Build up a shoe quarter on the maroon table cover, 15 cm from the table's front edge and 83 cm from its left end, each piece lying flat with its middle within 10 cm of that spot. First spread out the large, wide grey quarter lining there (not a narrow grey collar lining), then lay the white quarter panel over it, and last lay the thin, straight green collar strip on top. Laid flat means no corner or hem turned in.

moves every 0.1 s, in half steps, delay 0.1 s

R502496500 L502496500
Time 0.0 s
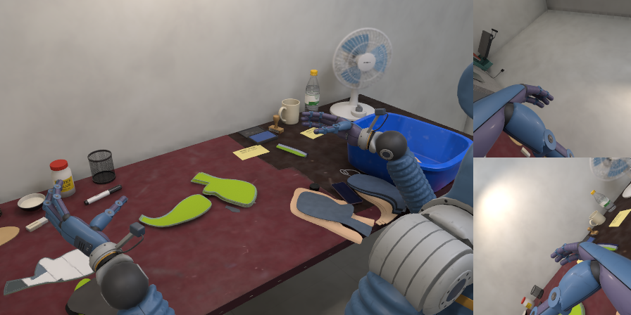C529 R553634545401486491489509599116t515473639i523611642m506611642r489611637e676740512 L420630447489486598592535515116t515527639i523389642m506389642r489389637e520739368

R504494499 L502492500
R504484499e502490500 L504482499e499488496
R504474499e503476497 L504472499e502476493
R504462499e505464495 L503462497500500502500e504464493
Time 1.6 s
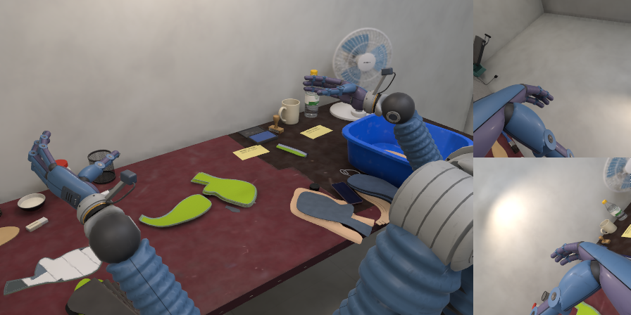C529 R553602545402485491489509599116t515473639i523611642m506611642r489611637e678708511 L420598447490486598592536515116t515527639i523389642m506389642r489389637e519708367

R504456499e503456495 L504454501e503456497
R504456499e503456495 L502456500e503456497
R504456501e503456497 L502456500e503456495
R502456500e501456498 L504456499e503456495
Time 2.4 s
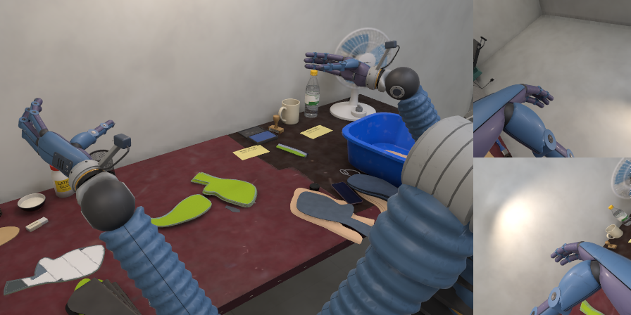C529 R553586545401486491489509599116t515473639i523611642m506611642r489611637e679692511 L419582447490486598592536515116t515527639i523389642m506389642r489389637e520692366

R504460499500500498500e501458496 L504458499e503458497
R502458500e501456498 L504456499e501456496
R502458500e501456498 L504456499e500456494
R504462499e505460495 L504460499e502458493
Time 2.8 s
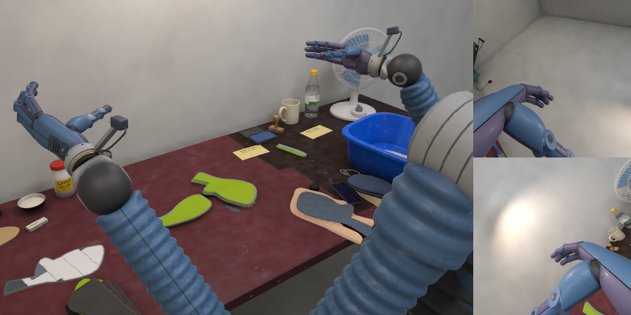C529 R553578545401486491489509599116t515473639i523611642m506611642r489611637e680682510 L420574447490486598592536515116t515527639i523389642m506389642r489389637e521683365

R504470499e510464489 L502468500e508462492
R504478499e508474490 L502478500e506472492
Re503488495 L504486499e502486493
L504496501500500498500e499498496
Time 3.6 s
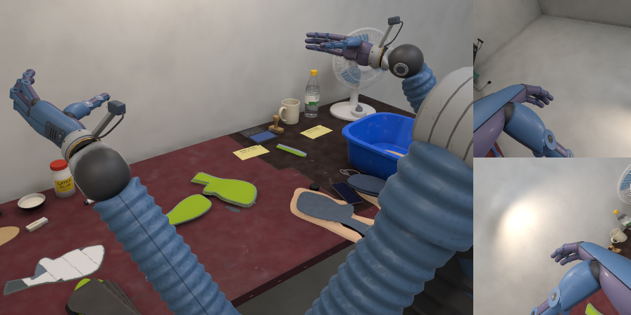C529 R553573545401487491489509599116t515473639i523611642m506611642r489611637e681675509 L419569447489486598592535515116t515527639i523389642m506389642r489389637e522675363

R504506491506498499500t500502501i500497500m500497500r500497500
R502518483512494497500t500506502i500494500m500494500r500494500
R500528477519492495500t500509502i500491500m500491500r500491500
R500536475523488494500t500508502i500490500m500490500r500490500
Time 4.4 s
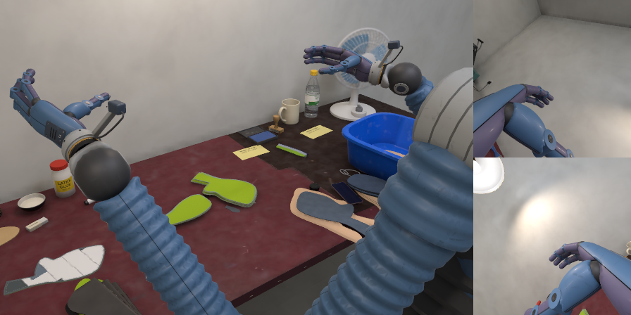C529 R552586537403499476477483596097t515486641i523598642m506598642r490599637e700671513 L420568447489486598592535515116t515527639i523389642m506389642r489389637e522675363

R502540477532484490500t500499500i500499500m500499500r500499500e567448553
R503538479534484489500e564444556
R502538483534484489500e557438560
R502534483533484492500e551432561
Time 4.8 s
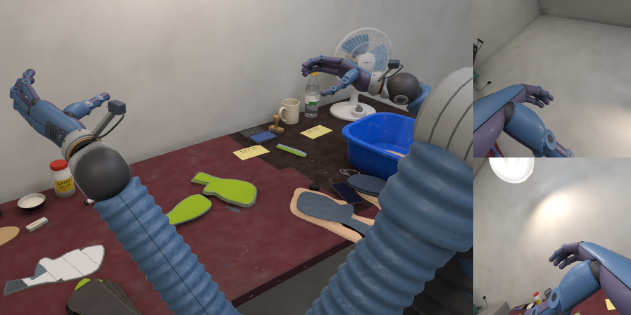C529 R551597531407515466463460584096t515486642i523597642m506597642r490598637e717658526 L420568447489486598592535515116t515527639i523389642m506389642r489389637e522675363

R504536484533484492500e546428560
R504536484532484490500
R504534484532484490500
R504534484534484489500
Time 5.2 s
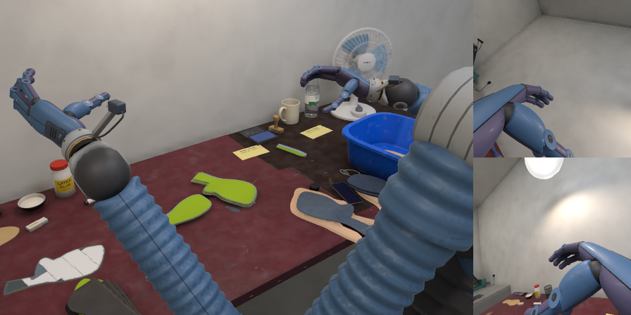C529 R552606528413530461451445568096t515486642i523597642m506597642r490598637e725643538 L420568447489486598592535515116t515527639i523389642m506389642r489389637e522675363

R505534486534484489500
R505534488534484489500
R505534488532484490500
R505532488532484490500
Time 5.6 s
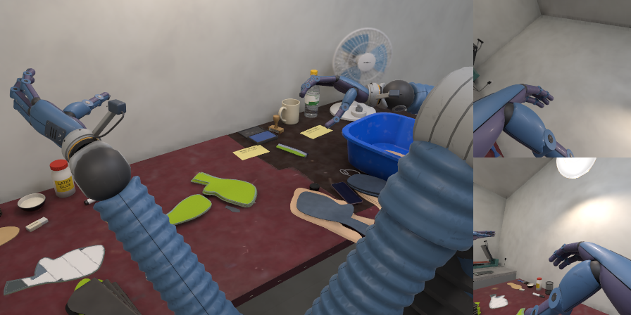C529 R553615525420546461440434546096t515486642i523597642m506597642r490598637e728627550 L420568447489486598592535515116t515527639i523389642m506389642r489389637e522675363

R505532488532484490500
R506534490534484489500
R506534490534484489500
R506534492534484489500
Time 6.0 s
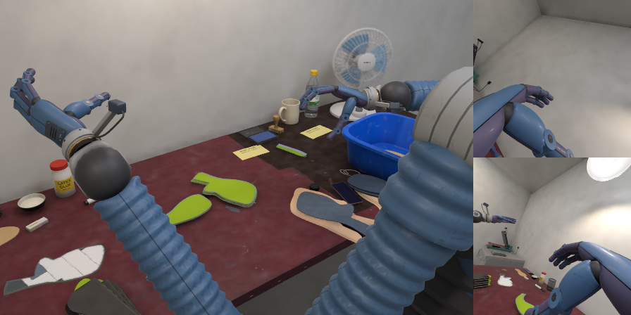C529 R554624523428560466432430522096t515486642i523597642m506597642r490598637e727610560 L420568447489486598592535515116t515527639i523389642m506389642r489389637e522675363

R508534492532484490500
R508534492532484490500
R508536492534484489500
R508536492534484489500
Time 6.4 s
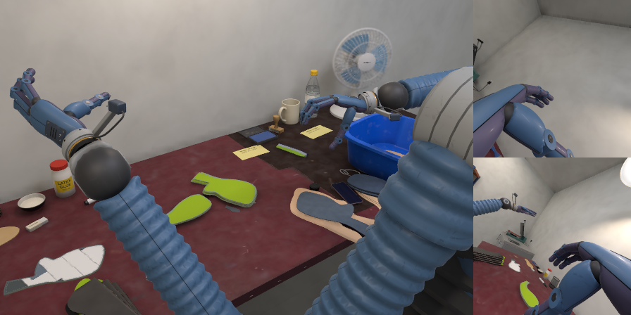C529 R555632522435571473426432500096t515486642i523597642m506597642r490598637e725598566 L420568447489486598592535515116t515527639i523389642m506389642r489389637e522675363

R509536494532484490500
R509536494532484490500
R511538495534484489500
R511538495534484487500
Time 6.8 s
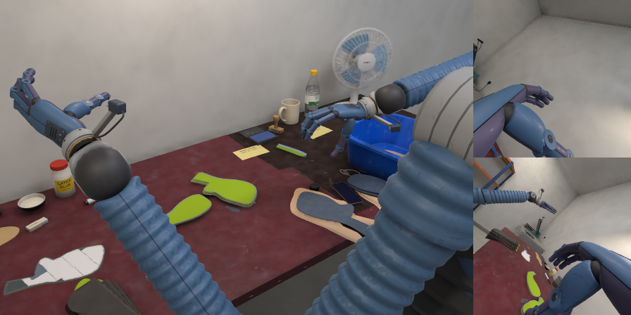C529 R557642522443581487423442473096t515486642i523597642m506597642r490598637e717580573 L420568447489486598592535515116t515527639i523389642m506389642r489389637e522675363

R511540495534484487500
R511542495534484489500
R512542497532484490500
R514544498532484490500
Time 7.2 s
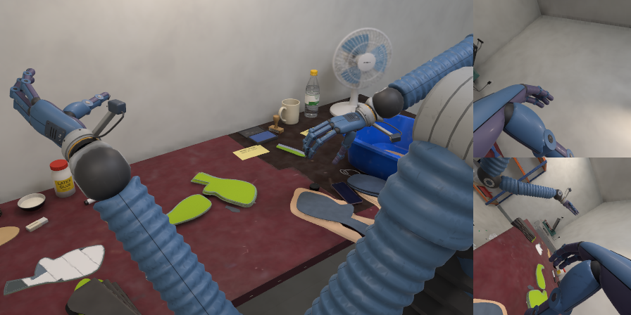C529 R560652522450587502424458451096t515486642i523597642m506597642r490598637e707567576 L420568447489486598592535515116t515527639i523389642m506389642r489389637e522675363

R516546500534486489500
R516548500534486489500e436454510
R517550502532484490500
R517552504532484490500
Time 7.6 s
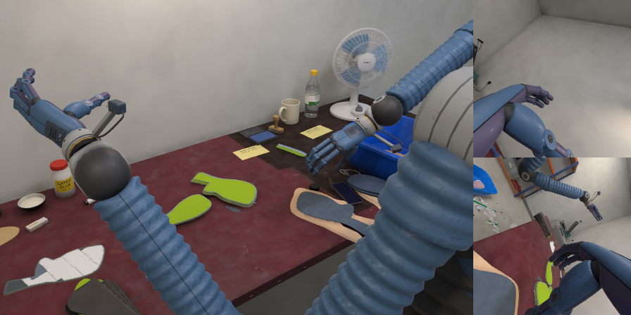C529 R562661523455588517427474436096t515486642i523597642m506597642r490598637e699561578 L420568447489486598592535515116t515527639i523389642m506389642r489389637e522675363

R520550505531486490500
R518546506527488491500
R516538506521492493500
R513528503515494494500
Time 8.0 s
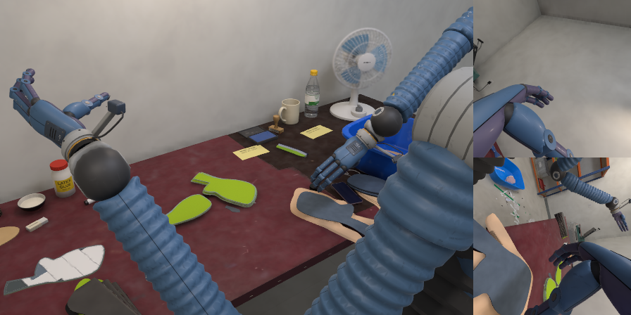C529 R566672525458585530433493426096t515486642i523597642m506597642r490598637e688556579 L419568447489486598592535515116t515527639i523389642m506389642r489389637e522675363

R509514502
hold
R504498499500500500500
hold
hold
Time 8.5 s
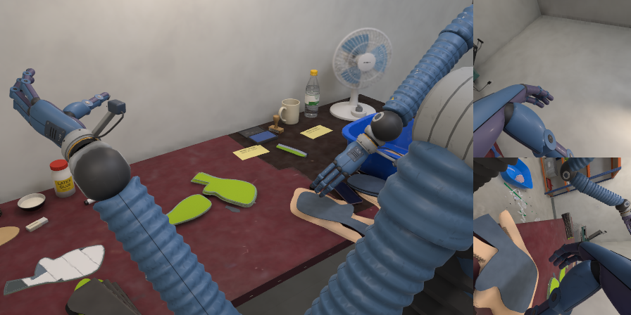C529 R567675526459585534434498425096t515486642i523597642m506597642r490598637e685555579 L419568447489486598592535515116t515527639i523389642m506389642r489389637e522675363

hold
hold
R504496499
hold
R504496501
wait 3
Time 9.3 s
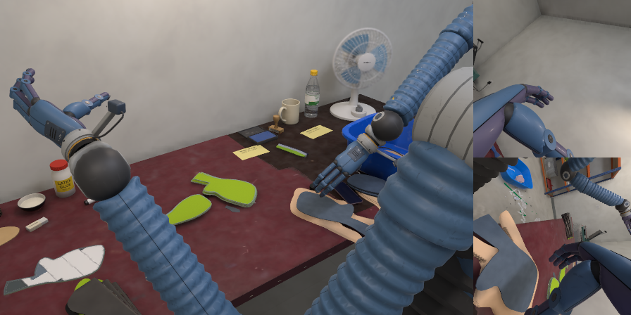C529 R568675526459585534434498425096t515486642i523597642m506597642r490598637e685555579 L419568447489486598592535515116t515527639i523389642m506389642r489389637e522675363

R502508500
R502520501
R503532503
R501536506
R501542504
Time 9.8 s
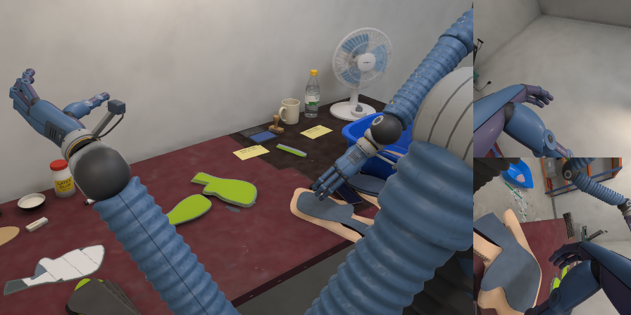C529 R568679527459585534434498425096t515486642i523597642m506597642r490598637e685559579 L419568447489486598592535515116t515527639i523389642m506389642r489389637e522675363

R500544506
R501542504
R501536504
R500530502
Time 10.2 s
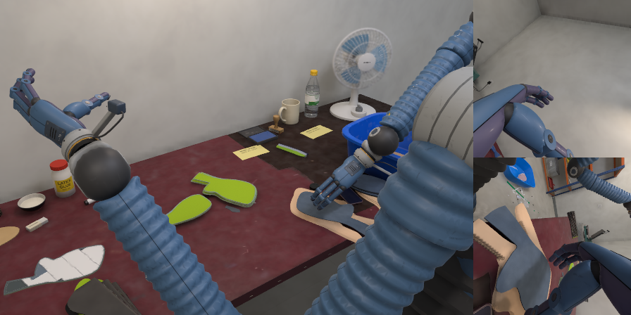C529 R567689528459585534434498425096t515486642i523597642m506597642r490598637e685568579 L419568447489486598592535515116t515527639i523389642m506389642r489389637e522675363

R500524502
R502516500
R502510500
R502506501
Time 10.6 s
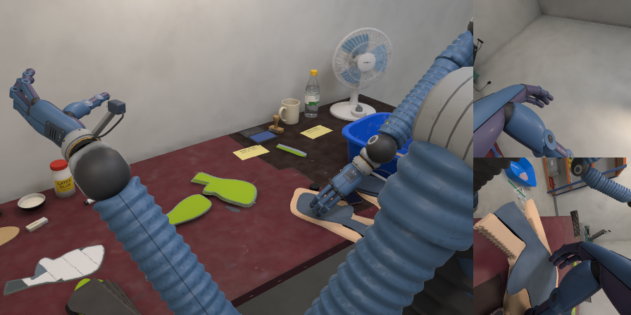C529 R567695528459585534434498425096t515486642i523596642m506597642r490598637e685574578 L419568447489486598592535515116t515527639i523389642m506389642r489389637e522675363

Ri501501500
hold
hold
R500502500501500498500t500502500i501496500m500497500r500496500e478490502
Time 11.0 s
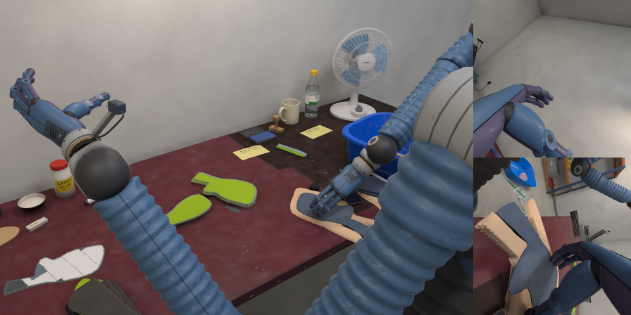C529 R567695528458585533435497424096t515486642i522597642m506597642r490598637e686575578 L420568447489486598592535515116t515527639i523389642m506389642r489389637e522675363

R500502498t500503502i501492501m500493500r500493500
Rt500509500i501489501m500490500r500490500
R502502500t500510500i501487501m500489500r500490500
R502502500503500497500t500510500i501499500m500489500r500489500
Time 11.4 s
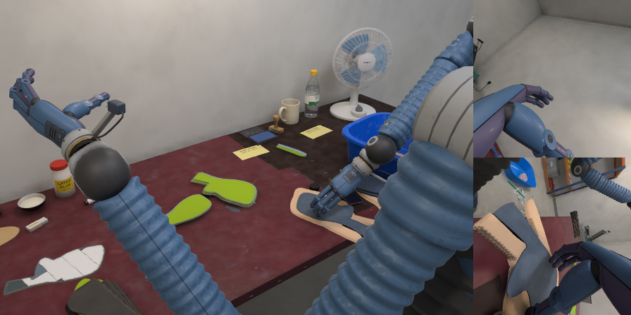C529 R566695528459585533435498424082t515493642i522592642m506587642r490588637e684574578 L419568447489486598592535515116t515527639i523389642m506389642r489389637e522675363

Rt500507501m500489500r500489500
Rm500489500r500489500
R502502500t501507499m500489500r500489500
Rt501506501m500489500r500489500
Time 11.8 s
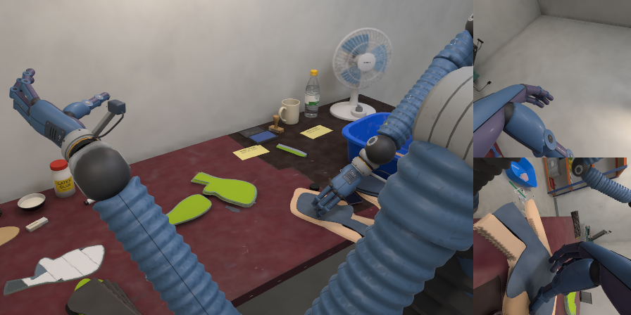C529 R566695528459585534435499424072t514497643i522593641m506575642r490575637e683573578 L419568447489486598592535515116t515527639i523389642m506389642r489389637e522675363

R501500498t501509501m500495500r500495500
Rt500511501m500495500r500495500
Rt500511501
R501500498t500511501
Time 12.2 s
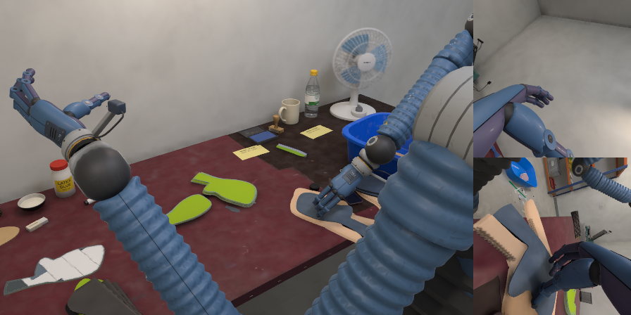C529 R566695527459585534435499424057t514507644i522593642m506566642r490567637e683573579 L419568447489486598592535515116t515527639i523389642m506389642r489389637e522675363

Rt501511501
R500500498502500500500t501503501i501496501m500498500r500507500
Rt501506501i501492500m500495499r500505500
R501500498t501509501i501490500m500494499
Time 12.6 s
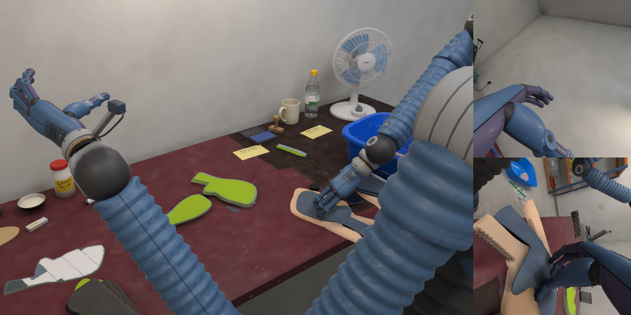C529 R566695527459585534435499424048t514514645i522590642m506563642r490570637e682573579 L419568447489486598592535515116t515527639i523389642m506389642r489389637e522675363

R501500498
Rt501509500i501492500m500496499r500498500
R502500500t501508500i501492500m500496499r500497500
R502500500t501507500i501492500m500496499r500496500
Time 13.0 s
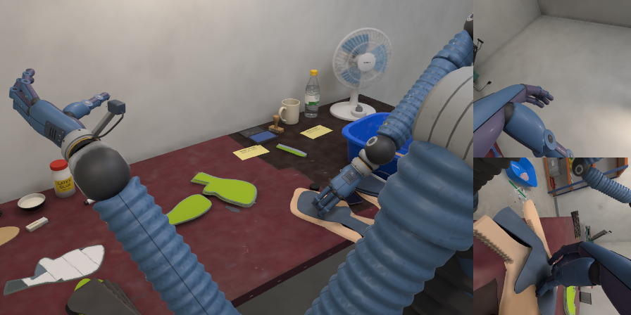C529 R566695527459585534435499424035t514521645i522585642m506559641r490569637e682573579 L419568447489486598592535515116t515527639i523389642m506389642r489389637e522675363

R502500500500500500500t501507501i501492500m500495500r500496500
R502500500t501507500i500492500m500495500r500496500
R502500500500500500500m500495500r500497500
Rt501506500i500494500m500495499r500497500
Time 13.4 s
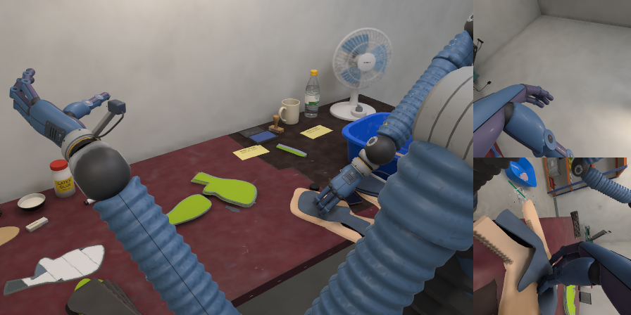C529 R566695526459585534435498424024t515527645i522579642m506554642r490564637e683573578 L420568447489486598592535515116t515527639i523389642m506389642r489389637e522675363

R500500500500500500500i501494500m500495499r500497500
R500498500t500502500i501495500r500497500
R502496500t500499500i501497500m500498500r500497500
R504492501t500498499
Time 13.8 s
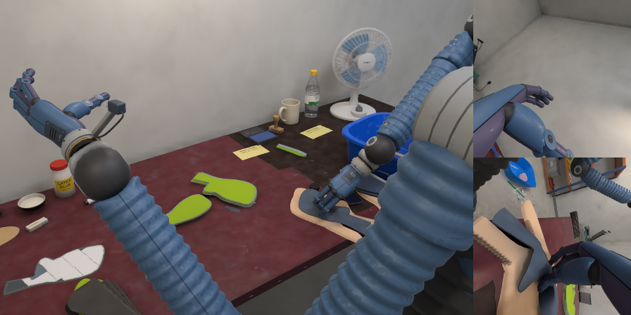C529 R565695526459585533435498424019t515529645i523577642m506550641r490560637e683573578 L419568447489486598592535515116t515527639i523389642m506389642r489389637e522675363

R502490501t500498499m500499500r500498500
R502484500
R501478498m500498500r500498500
R501470498
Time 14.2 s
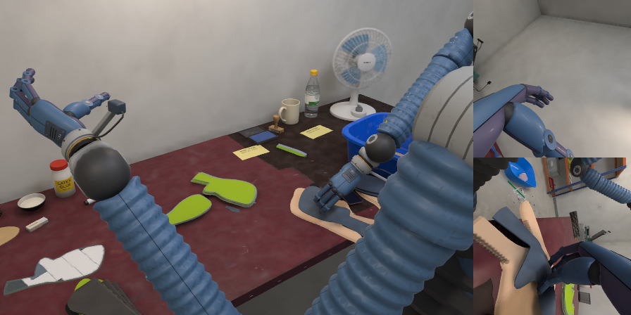C529 R565692526459585534435498424022t515526644i523575642m506551642r490558637e682572579 L419568447489486598592535515116t515527639i523389642m506389642r489389637e522675363

R502462500m500498500
R502452500
R504446499i500499500
R502442500r500499500
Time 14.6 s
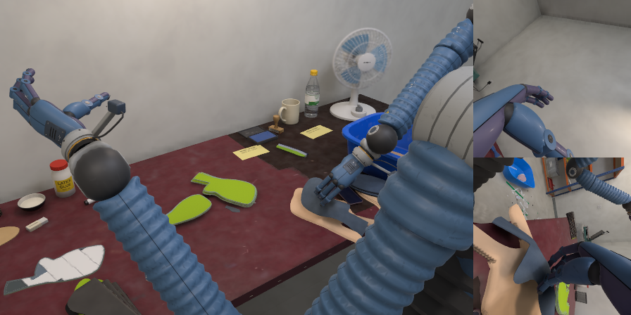C529 R565684526459585534435498424021t515526644i523575642m506549642r490557637e682565579 L419568447489486598592535515116t515527639i523389642m506389642r489389637e522675363

R502444500
R502454500m500498500
R502466500
R502480500
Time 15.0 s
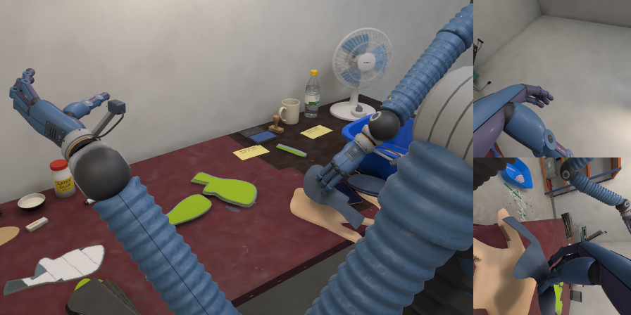C529 R565674526459585534435498424020t515526644i523574642m506549643r490556637e683555579 L419568447489486598592535515116t515527639i523389642m506389642r489389637e522675363

hold
Rm500499499
hold
hold
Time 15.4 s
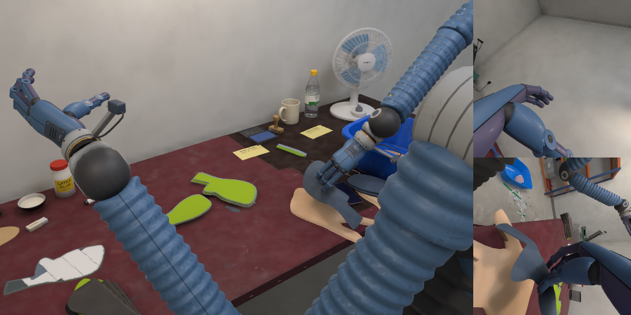C529 R565673526459585534435498424020t515526644i523574642m506548642r490556637e683552579 L419568447489486598592535515116t515527639i523389642m506389642r489389637e522675363

hold
hold
hold
R489494490500502500500
R473490482500506500500
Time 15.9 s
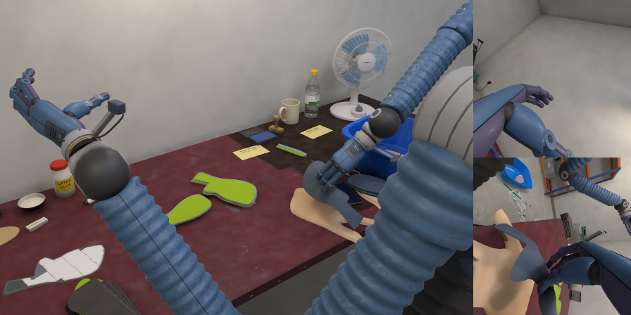C529 R565673526459585534435498424020t515526644i523574642m506548642r490556637e683553579 L419568447489486598592535515116t515527639i523389642m506389642r489389637e522675363

R458486473500512500500e446508499
R451484469500520502500e440516499 L501496498
R447484464500526502500
R443482463500530502500
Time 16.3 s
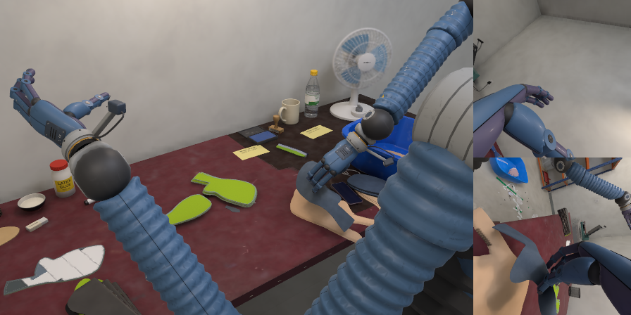C529 R557671521462585537428498430020t515526644i523574642m506548642r490556637e673554579 L419569447489486598593535515116t515527639i523389642m506389642r489389637e522675363

R443490461500534500500
R441492461500538500500e405542483
R439492464500540502500e404544479 L504496501
R441496463500538502500e407546476
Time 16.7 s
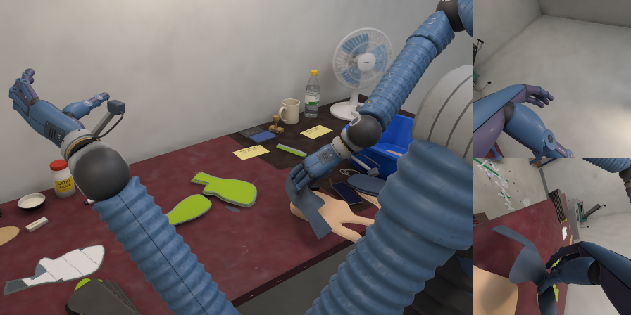C529 R544669513474585546412498453020t515526644i523574642m506548642r490556637e651563575 L419568447489486598592535515116t515527639i523389642m506389642r489389637e522675363

R443496463500538502500e403544469
R446498464502538500500
R446500466502538500500
R444504467500538502500
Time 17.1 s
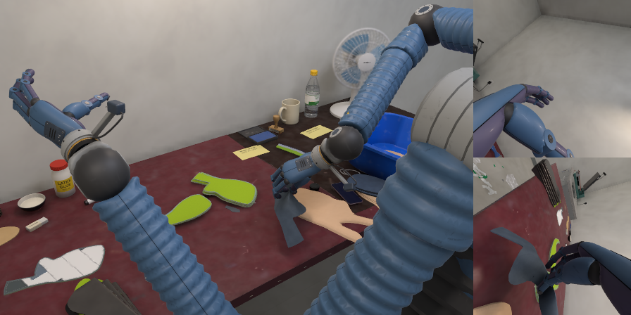C529 R533669507486585551403498476020t515526644i523574642m506548642r490556637e636570571 L419568447489486598592535515116t515527639i523389642m506389642r489389637e522675363

R444504465500538502500e412548452
R444504465502538501500e408542445
R442502465502538501500e411542440 L504494499
R439504464500538500500e413546433
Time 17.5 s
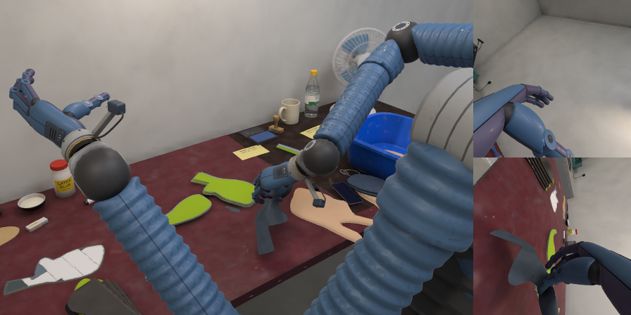C529 R521670500501585553400498505020t515526644i523574642m506548642r490556637e618579561 L419568447489486598592535515116t515527639i523389642m506389642r489389637e522675363

R435510463500538500500e413548427
R432520460500538502500e426578422
R441540463502532501500e457624422
R457562470500522500500e489652424
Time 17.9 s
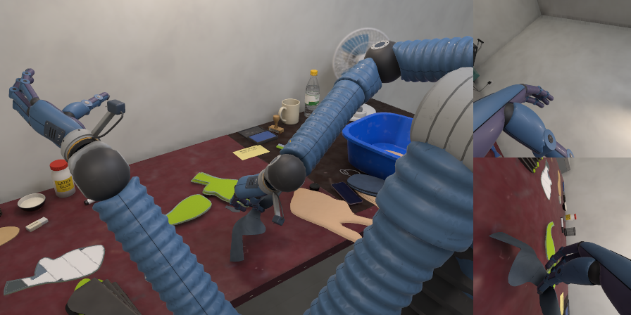C529 R508673492516585550406498533020t515526644i523574642m506548642r490556637e602591547 L419568447489486598592535515116t515527639i523389642m506389642r489389637e522675363

R481572482500512502500e517642438
R501570496e534620454
R511560501502498501500e537594466
R513552503e532576471
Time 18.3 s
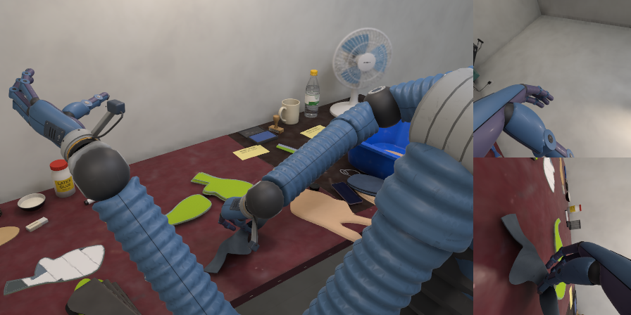C529 R503689488522585548410498544020t515526644i523574642m506548642r490556637e606624533 L419568447489486598592535515116t515527639i523389642m506389642r489389637e522675363

R511534501e525554477
R508524500e518540481
R504510499
hold
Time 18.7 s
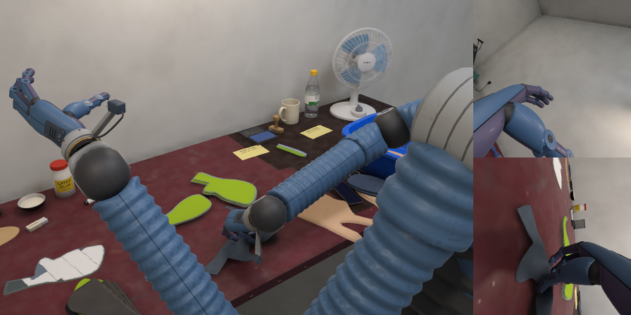C529 R504697488521585549410498543020t515526644i523574642m506548642r490556637e610632530 L419568447489486598592535515116t515527639i523389642m506389642r489389637e522675363

hold
R502496500e502510491 L499510504495500503500t500499501i500502500m500502500r500502500
R502494500t500491501i500504501m500510502r500509502e505518488 L494528508487502505500t500496502i500505500m500505500r500505500
R502494500t500476499i500513500m500530502r500521502e504514491 L488542509479502507500t500493502i500508500m500508500r500508500
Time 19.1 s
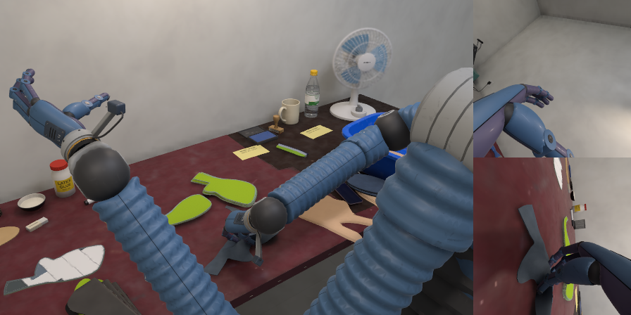C529 R504697488521585549410498543020t515526644i523574642m506548642r490556637e611633529 L419569447489487599592536515116t515526639i523390642m506389642r489389637e522674362

R502492500t500466497i500517500m500535501r500535500 L486552510475502508500t500491502i500510500m500510500r500510500
Rt500473496i500514499m500533498 L485556512472502511500t500495501i500505500m500505500r500505500
R502492501 L485558514468504512500t500494501i500505500m500505500r500505500
R504492501t500495499r500505499 L486556516464504513500t500498500i500502500r500502500
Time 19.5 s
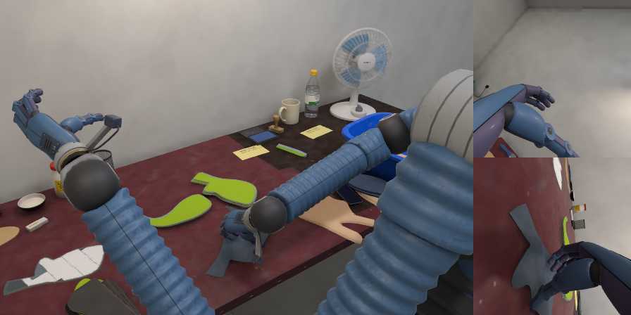C529 R504696488521585549410498543077t515495642i523591642m506584644r490589639e611634529 L416581450491504600590543506103t515518641i523400642m506400642r490399637e519670348

R504492501 L485554514464502513500m500502500
R502490500m500501500 L489552513464502513500
R502488500 L488550511464504513500t500500499
R502484500 L489548513464504513500
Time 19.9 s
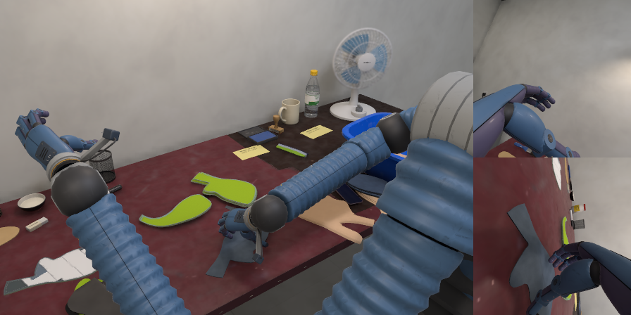C529 R504695488521585549410498543088t515490641i523593642m506593642r490593638e612634529 L411597453492531595585552490099t515516641i523402642m506402642r490401637e511659331

R502478501 L489546513466504513500
R502468501 L491546513466504513500
R502458500 L491544513464502513500
R502444500e487480507 L491544515464502513500
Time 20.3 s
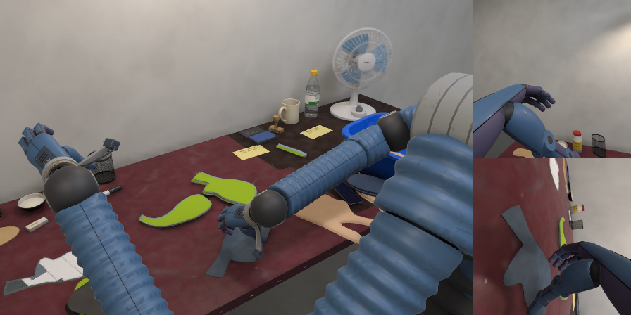C529 R504691488521585549410498543088t515490641i523593642m506593642r490593638e611633530 L409608455491550586580555476098t515515641i523402642m506402642r490401637e506652325

R504436499e484474510 L491544515464502513500
R504438499e485476508 L493544514464504513500
R502450500e486482503 L493544514466504513500
R502468500 L493544512466504513500
